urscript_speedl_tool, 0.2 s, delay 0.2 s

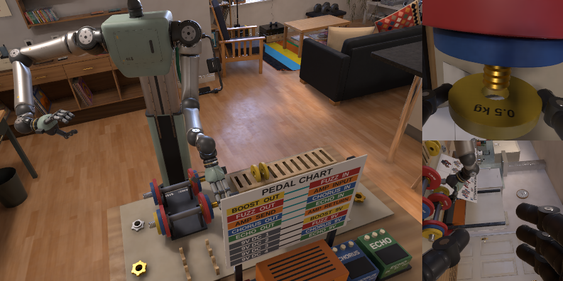R -642 611 1016, 98 -4 -19, -4 -100 1, 45, tips 0 -32 145, 23 31 146, 0 31 146, -23 31 147. L -29 878 791, 20 80 -56, -27 60 76, 78, tips 0 51 145, 23 -79 145, 0 -44 147, -23 -77 145. Base. Camera 980, -5 59 81, 100 8 0

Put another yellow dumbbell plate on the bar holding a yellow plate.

speedl(in_tool([0.000, 0.000, 0.000, 0.00, 0.00, 0.00]), a=5) # right
rq_move(163) # right
set_thumb([0.000, 0.000, 0.000]) # right
set_index([0.000, 0.000, 0.000]) # right
set_middle([0.000, 0.000, 0.000]) # right
set_ring([0.000, 0.000, 0.000]) # right
speedl(in_tool([0.027, -0.002, 0.000, 0.00, 0.00, 0.00]), a=5) # left
rq_move(128) # left
set_thumb([0.000, 0.000, 0.000]) # left
set_index([0.000, 0.000, 0.000]) # left
set_middle([0.000, 0.000, 0.000]) # left
set_ring([0.000, 0.000, 0.000]) # left
set_base([0.000, 0.000, 0.00])
